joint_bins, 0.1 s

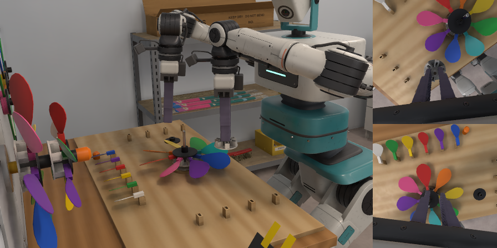R joints 114 13 -96 79 -72 94 -93, 493 -34 169, 8 -3 -100, -37 -93 0, 25. L joints 107 38 -85 108 -72 100 -139, 401 143 153, 0 0 -100, -52 -85 0, 18. Torso joints 212. Base. Camera 884 1029 533, -37 -87 -33, -91 40 -4

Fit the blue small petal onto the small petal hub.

124 133 127 116 124 127 101 43 129 109 127 111 127 127 123 23 128 128 128 128
